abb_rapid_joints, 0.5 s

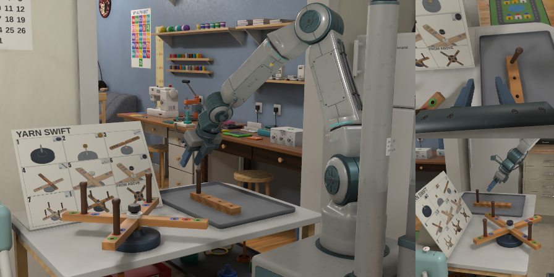R joints 26 21 37 118 110 -19 72, 618 34 1002, 61 -4 -79, -6 -100 0, 40. Torso joints 497. Camera -580 978 1310, 75 -64 -15, -64 -76 1
MoveAbsJ [25.7,20.8,37.0,117.7,109.8,-18.7,71.8], vmax, fine, tool0;
g_MoveTo 39.7;
Set_torso [497.2];

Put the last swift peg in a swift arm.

MoveAbsJ [27.2,29.5,33.0,105.6,111.3,-24.4,70.1], vmax, fine, tool0;
